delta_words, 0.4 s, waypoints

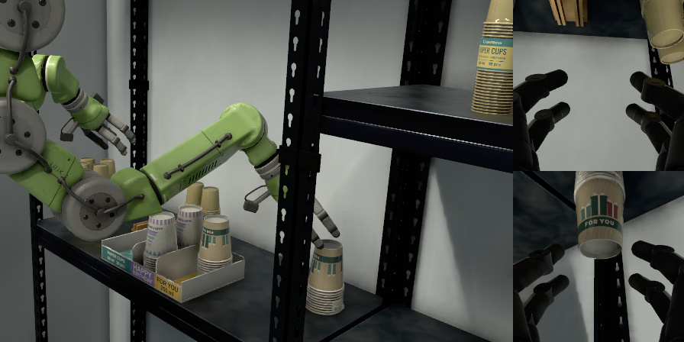R 144 380 1053, 63 77 9, -15 1 99, 63, tips 18 -39 146, 18 40 146, -18 39 146, -18 -40 147. L -331 309 1419, 47 70 55, -76 0 65, 59, tips 18 38 147, 18 -37 147, -18 -38 147, -18 38 147. Base. Camera 1215, 1 25 97, 100 -5 0

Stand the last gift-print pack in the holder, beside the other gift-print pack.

R right 18 down 35 away 5 ccw 1 tipleft 2t500500500i500500500m500500500r500500500 L right 0 open 1t500500500i500500500m500500500r500500500 B500500500
